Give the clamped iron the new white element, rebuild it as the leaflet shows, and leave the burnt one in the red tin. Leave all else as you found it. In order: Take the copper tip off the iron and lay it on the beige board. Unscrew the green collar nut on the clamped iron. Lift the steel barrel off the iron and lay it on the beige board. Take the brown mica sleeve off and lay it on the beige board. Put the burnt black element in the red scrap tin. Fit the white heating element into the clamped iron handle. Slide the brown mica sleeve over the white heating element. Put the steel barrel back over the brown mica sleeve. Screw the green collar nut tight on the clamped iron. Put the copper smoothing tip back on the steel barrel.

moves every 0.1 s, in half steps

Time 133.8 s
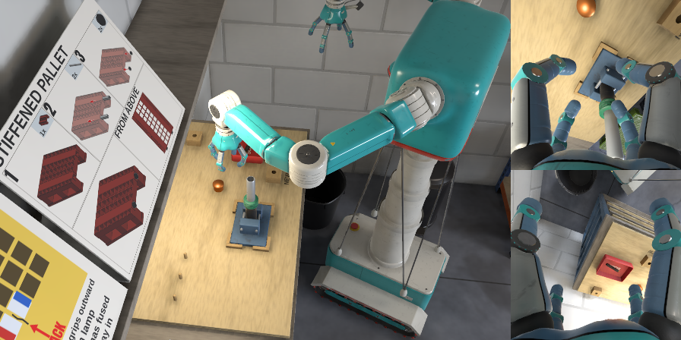C548 R560763625500600500452500412126t500427623i572500623m500572623r428500623e603724681 L478802520501600500537500593058t500536623i536500623m500464623r464500623e532750470

L456572555501476503500
L462578550501476503500
L471584541502478501500
L476586532502482501500
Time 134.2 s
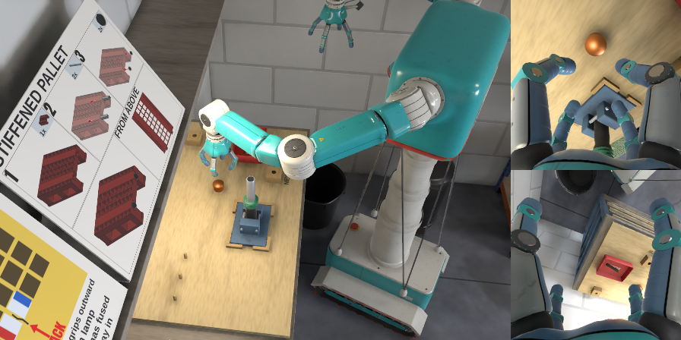C548 R560763625500600500452500412126t500427623i572500623m500572623r428500623e603724681 L469820530500600501520499598058t500536623i536500623m500464623r464500623e527760486

L484580521499486502500e500544548
L493562510499490502500
L499538504
L500514500
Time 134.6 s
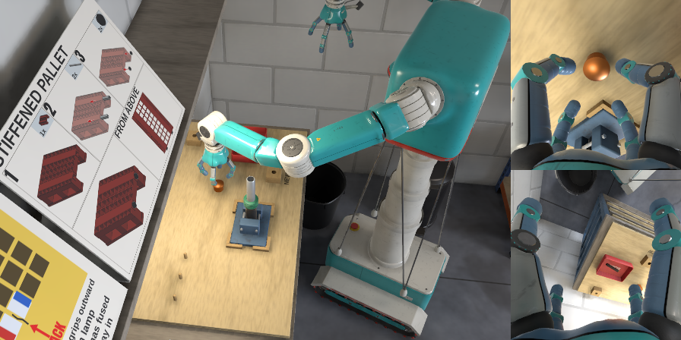C548 R560763625500600500452500412126t500427623i572500623m500572623r428500623e603724681 L467833532500600500514500599058t500536623i536500623m500464623r464500623e527767493

hold
hold
L503512499
L504528501
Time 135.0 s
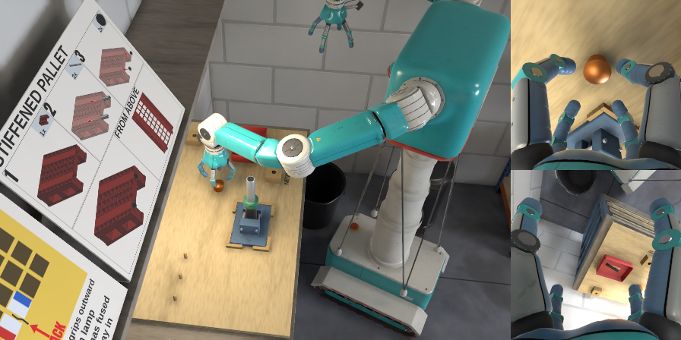C548 R560763625500600500452500412126t500427623i572500623m500572623r428500623e603724681 L468835532500600500514500599058t500536623i536500623m500464623r464500623e527768494

L504542501500498500500
L502546501
L502542501
L501532498
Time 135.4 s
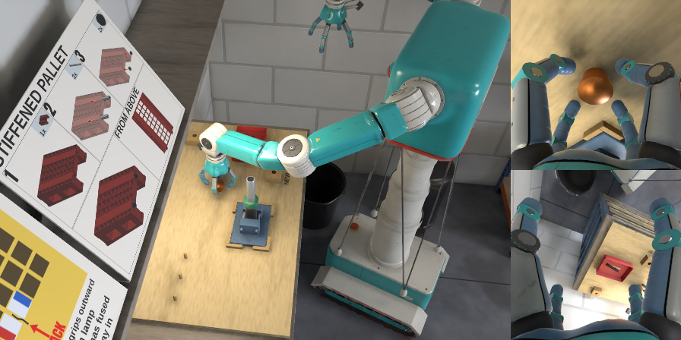C548 R560763625500600500452500412126t500427623i572500623m500572623r428500623e603724681 L468845532500600500513500599058t500536623i536500623m500464623r464500623e528772498

L501516498
L501502498
hold
hold
Lt500491500i492500500m500508500r508500500
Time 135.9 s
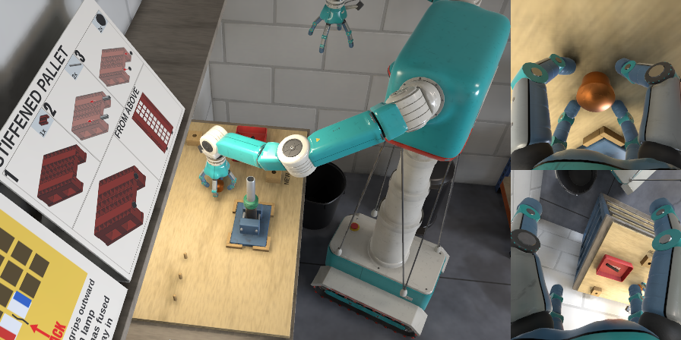C548 R560763625500600500452500412126t500427623i572500623m500572623r428500623e603724681 L468847532500600500513500599058t500536623i536500623m500464623r464500623e528773499

Lt500488500i488500500m500512500r512500500
Lt500487500i488500500m500512500r512500500
Lt500487500i488500500m500512500r512500500
Lt500494500i488500500m500512500r512500500
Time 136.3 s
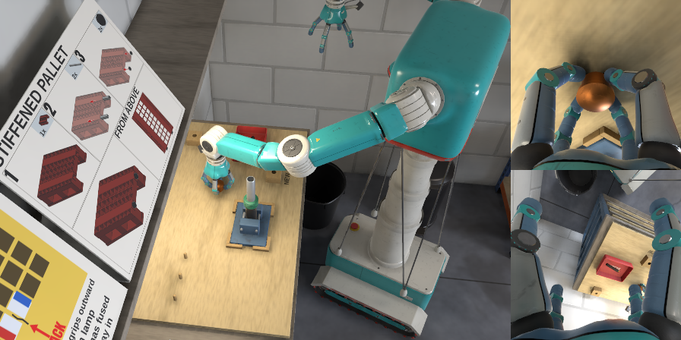C548 R560763625500600500452500412126t500427623i572500623m500572623r428500623e603724681 L468847532500600500513500599030t500520624i522500623m500477624r478500623e528773499

Lt500499500i495500500m500505500r505500500
Lt500498499i499500500m500503499
Lt500484493i482500491m500520490r519500490
Lt500473484i467500477m500535477r534500477
Lt500466476i459500465m500543464r542500464
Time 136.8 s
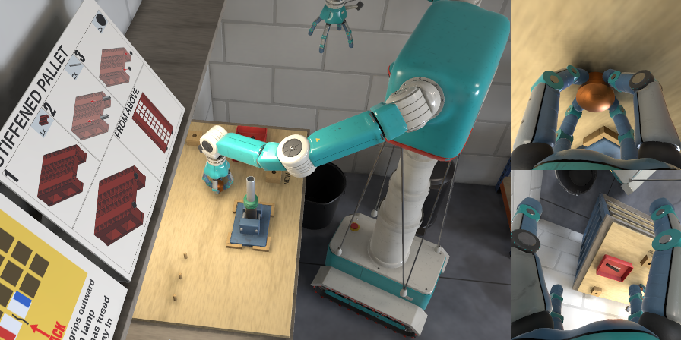C548 R560763625500600500452500412126t500427623i572500623m500572623r428500623e603724681 L468847532500600500513500599026t500519624i519500623m500479624r480500623e528773499

L503486499t500468476
L503468499t500469477i462500468
L506444492t500471480i465500473m500540469r540500469
L512420482t500476486i471500481m500534478r534500477
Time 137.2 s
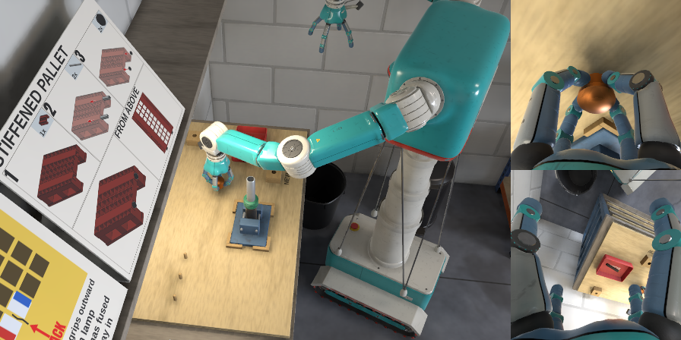C548 R560763625500600500452500412126t500427623i572500623m500572623r428500623e603724681 L468841532500600500514500599025t500518623i517500622m500479623r479500623e528770495

L523408469t500474484i469500478m500536474r537500473
L528404461t500471481i465500474m499539470r540500469
L533404457t500469478i462500469m499542465r542500464e516460429
L536404452m499542465e519458431
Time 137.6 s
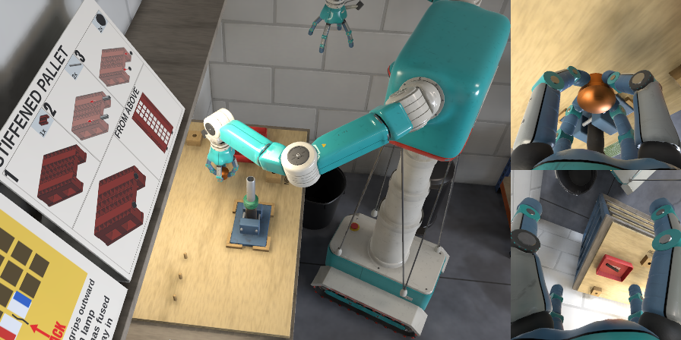C548 R560763625500600500452500412126t500427623i572500623m500572623r428500623e603724681 L474821524499600500514500599025t500518623i517500622m500479623r479500623e530761479

L539406449i463500469m499542465e522454433
L540408447
L541412445
L542414444
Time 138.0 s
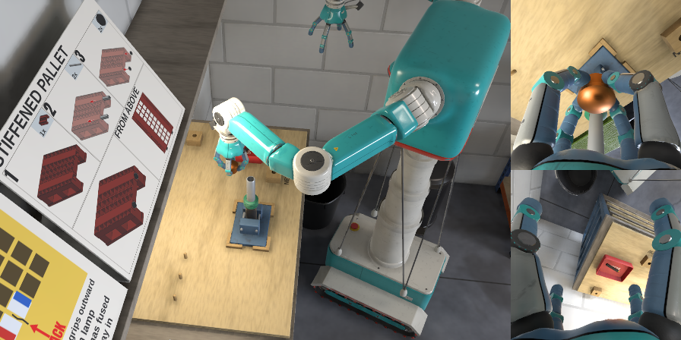C548 R560763625500600500452500412126t500427623i572500623m500572623r428500623e603724681 L482801513499600500514500599025t500518623i517500622m500479623r479500623e536750465

L547416440
L549420437
L548434438i463500470m499542465
L544454440503500499500m499542465
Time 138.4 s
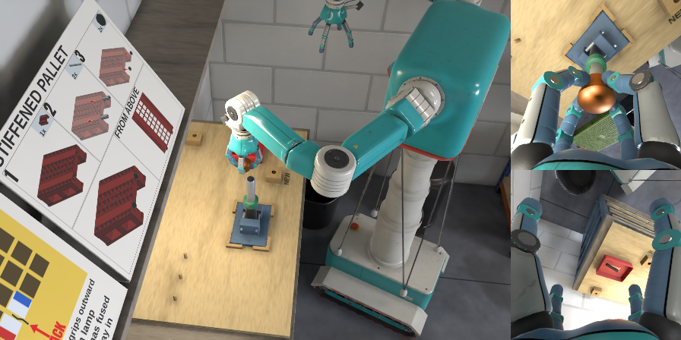C548 R560763625500600500452500412126t500427623i572500623m500572623r428500623e603724681 L493785500500600500514500599025t500518623i517500622m500479623r479500623e546736452

L535480454m498542465
L523508472m498542465
L510518488m498542465
L503510495m498542465
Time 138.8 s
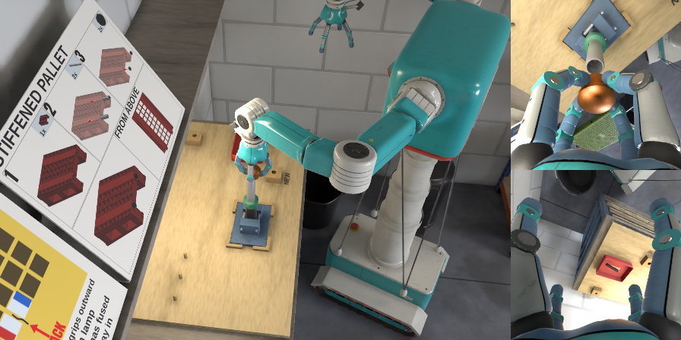C548 R560763625500600500452500412126t500427623i572500623m500572623r428500623e603724681 L498785493500600501514499599025t500518623i517500622m500479623r479500623e554727447

Lm498542465
Lm498542465
Lt499469478m498542465
L497502505498500499500t499469478m498542465
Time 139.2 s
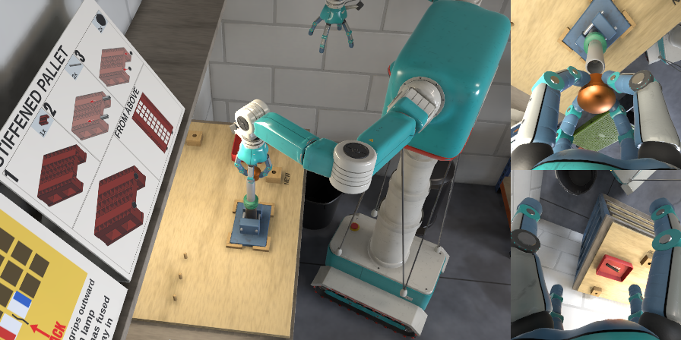C548 R560763625500600500452500412126t500427623i572500623m500572623r428500623e603724681 L498785493500600501514499599025t500518623i517500622m500479623r479500623e554727447

L490512512t499469478m498542465
L488520514t499469478m498542465
L494518508t499469478i463500471m497542465
L499516502t499469478m497542465r542500463
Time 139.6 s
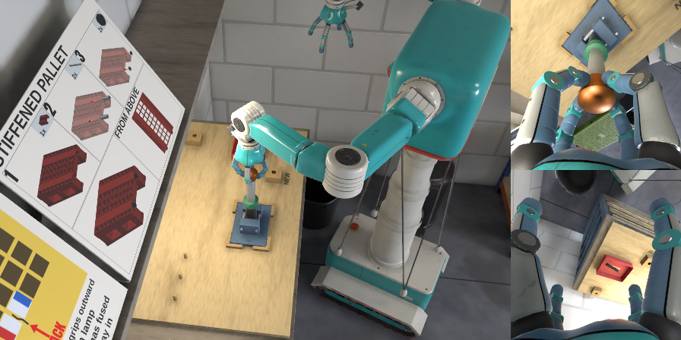C548 R560763625500600500452500412126t500427623i572500623m500572623r428500623e603724681 L496790495501600500514500599025t500518623i517500622m500479623r479500623e551733449

L502514501t499469478m497542465
L503514499t499469478m497542465
L501514498t499469478i464500471m497542465
L501516498498500499500t499469478m497542465
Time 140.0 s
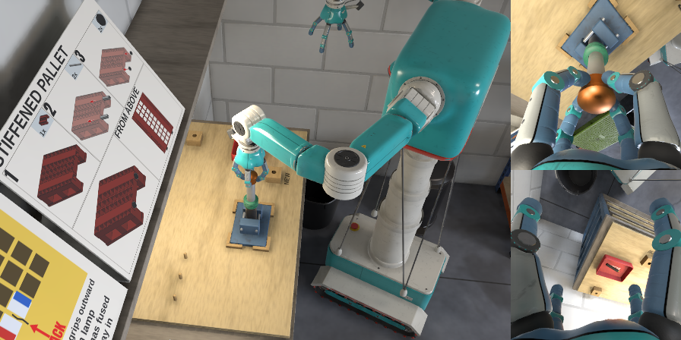C548 R560763625500600500452500412126t500427623i572500623m500572623r428500623e603724681 L496793495500600500514500599025t500518623i517500622m500479623r479500623e550734449

L500518500t499469478m497542465
L500520500t499469478i464500472m497542465
Lt499470478m497542465
Lt499470478m497542465
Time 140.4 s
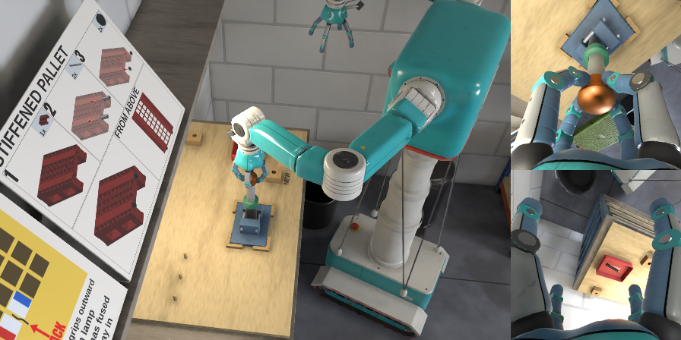C548 R560763625500600500452500412126t500427623i572500623m500572623r428500623e603724681 L496794496500600499514501599025t500518623i517500622m500479623r479500623e550735449

Lt499470478m497542465
Lt499470478m497542465
L501506498t499474484i470500480m496537473r538500471
L501500498t499480489i478500488m495530482r531500480
L501496498t499486494i487500495m495522489r523500488
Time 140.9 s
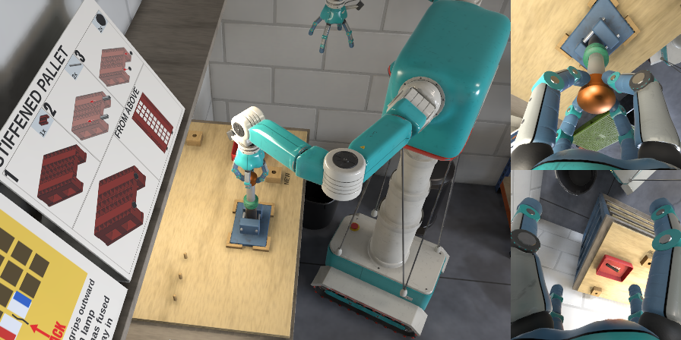C548 R560763625500600500452500412126t500427623i572500623m500572623r428500623e603724681 L496794496501600499514501599025t500518623i517500622m500479623r479500623e550735449

Lt499489495i492500497m495517492r519500490
L503496499t499491496i495500498m495514493r516500492
L503494499t499492497i497500499m496512495r513500494
L501492498t499493497m497510496r511500495
L501490498t500494498i497500499m497509497r510500496
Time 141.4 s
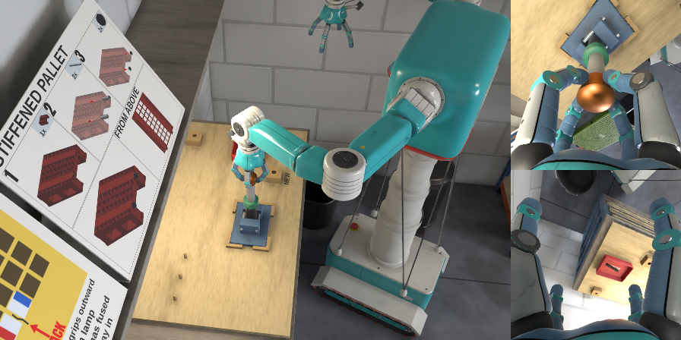C548 R560763625500600500452500412126t500427623i572500623m500572623r428500623e603724681 L496794495501600499514500599028t500519624i520500623m500478623r479500623e550735449

Li497500499m498508497r508500497
L503490499t500495498i498500499m498508497
Lm498507497r507500497
Lm498507497
Lm498506498r507500498
Lt500498499i499500500m499503499r503500499
Lt500501500i500500501m500501500r501500500
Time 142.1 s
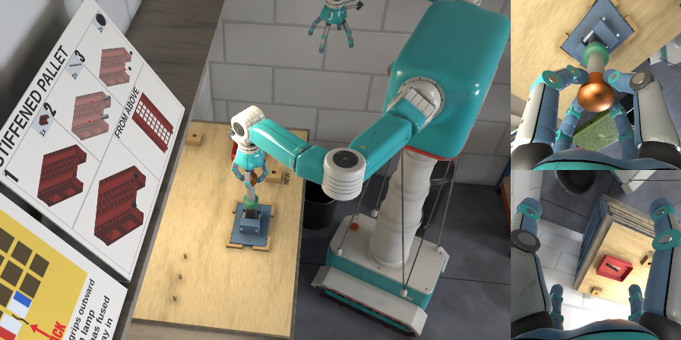C548 R560763625500600500452500412126t500427623i572500623m500572623r428500623e603724681 L496794495501600499514500599029t500520624i520500623m500478624r478500624e550735449

Lt500502500i502500500m500499500r499500500
Lt500503500i503500500m500497500r497500500
Lt500503499i504500499m500496499r496500499
Lt500508499i507500499m500493499r492500499
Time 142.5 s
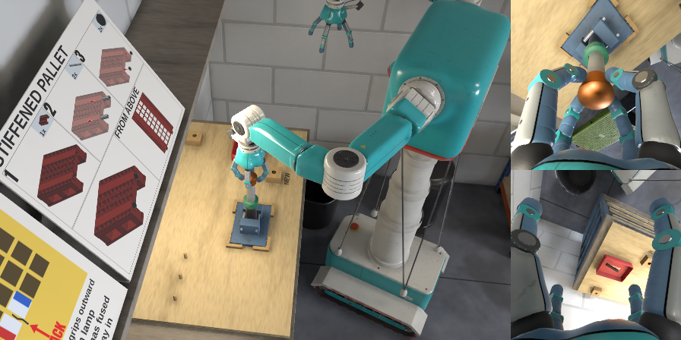C548 R560763625500600500452500412126t500427623i572500623m500572623r428500623e603724681 L496793495501600499514501599035t500523624i523500624m500475624r475500624e550734449

Lt500513499i513500499m500487499r487500499
Lt500511500m500491500r490500500
Li508500500r495500500
hold
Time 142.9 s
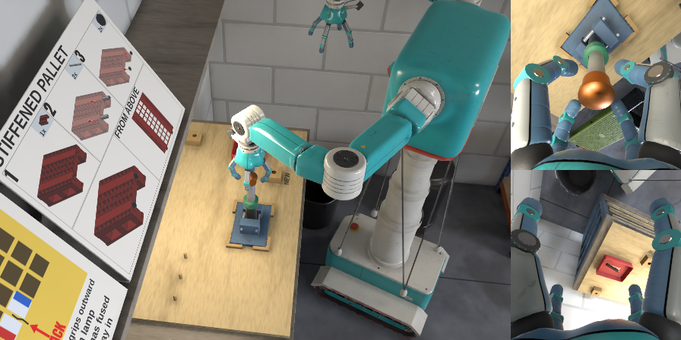C548 R560763625500600500452500412126t500427623i572500623m500572623r428500623e603724681 L496793495501600499514501599057t500535623i534500623m500465623r464500623e550734449

L500488500
L500470500
L506452499t500501500i502500500m500498500r499500500
L510438499
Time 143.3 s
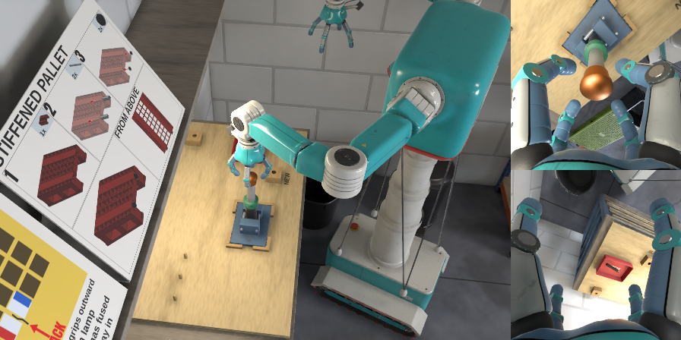C548 R560763625500600500452500412126t500427623i572500623m500572623r428500623e603724681 L496788495501600499514501599058t500536623i536500623m500464623r464500623e550732449

L523430501t500508500i508500500m500492500r492500500
L544424503
L557426504i507500500m500493500r493500500
L563434506t500505500i505500500m500495500r494500500
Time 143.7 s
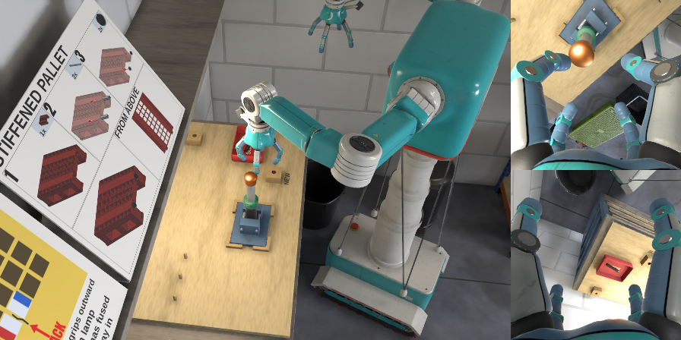C548 R560763625500600500452500412126t500427623i572500623m500572623r428500623e603724681 L504772496501600499514501599072t500543623i543500623m500457623r458500623e557719447

L557452504
L541472503
L523488501
Li501500500m500499500
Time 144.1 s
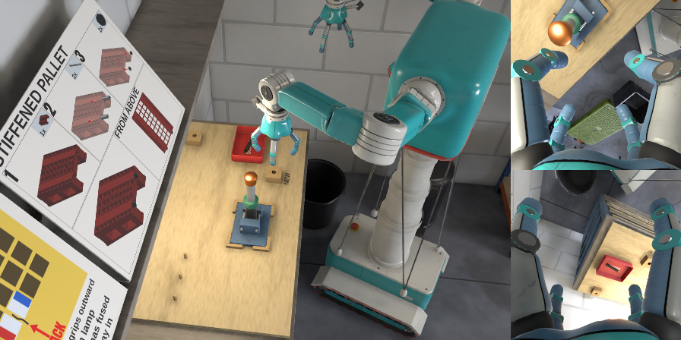C548 R560763625500600500452500412126t500427623i572500623m500572623r428500623e603724681 L513766497501600499514501599078t500546623i546500623m500455623r454500623e565705449

hold
L501496498
L503496499
hold
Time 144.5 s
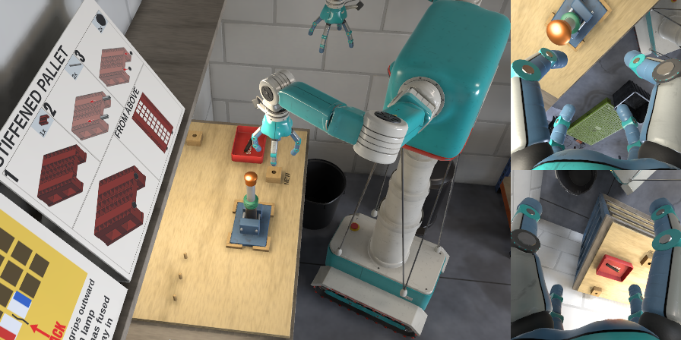C548 R560763625500600500452500412126t500427623i572500623m500572623r428500623e603724681 L514766497501600499514501599079t500546623i546500623m500454623r454500623e566705449

hold
hold
hold
hold
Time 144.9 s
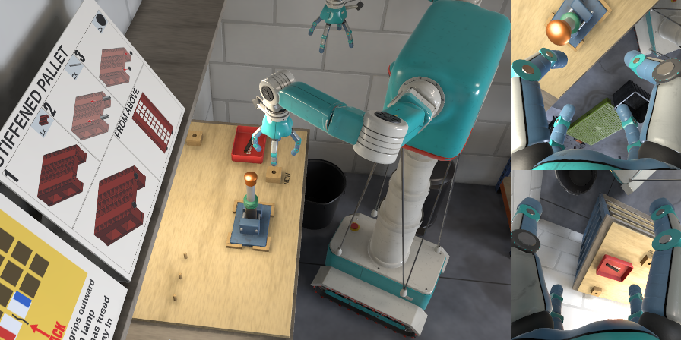C548 R560763625500600500452500412126t500427623i572500623m500572623r428500623e603724681 L514766497501600499514501599079t500546623i546500623m500454623r454500623e566705449

hold
hold
hold
hold
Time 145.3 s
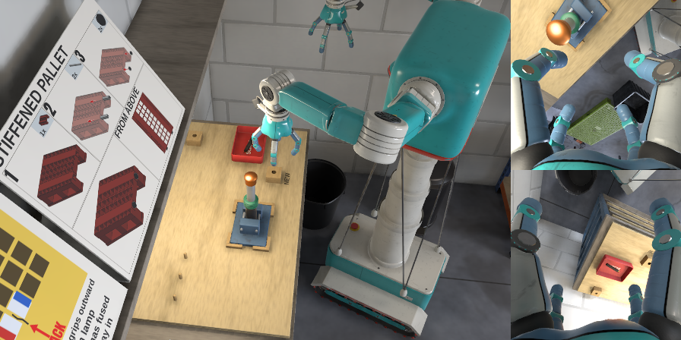C548 R560763625500600500452500412126t500427623i572500623m500572623r428500623e603724681 L514766497501600499514501599079t500546623i546500623m500454623r454500623e566705449

done
